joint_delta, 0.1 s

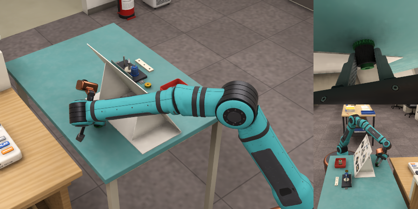R joints -21 27 83 -45 72 102, 914 169 827, 29 -61 -74, 90 43 0, 31. Base. Camera -59 1090 2012, 46 -62 -64, -81 -59 -1

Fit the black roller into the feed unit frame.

R500500499501499500488 B500500500
